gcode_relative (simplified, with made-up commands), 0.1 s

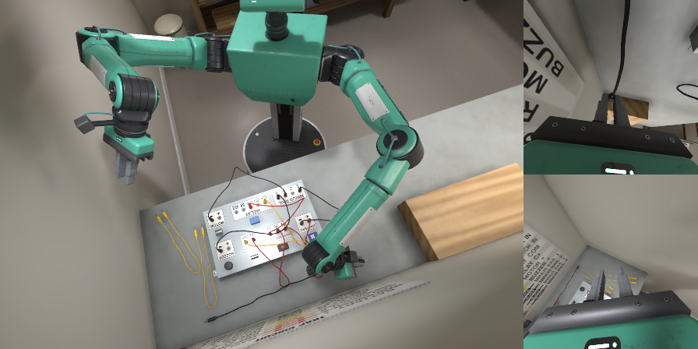R 673 -253 479, 65 -27 -71, -39 -92 0, 22. L 712 386 109, -14 68 -72, -94 -32 -11, 11. Base. Camera 828 176 1033, -36 -17 -92, -21 97 -10

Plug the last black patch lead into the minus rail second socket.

T2 G91 G1 X-11.4 Y-13.8 Z14.0 A0.0 B-8.2 C4.4 S0.3
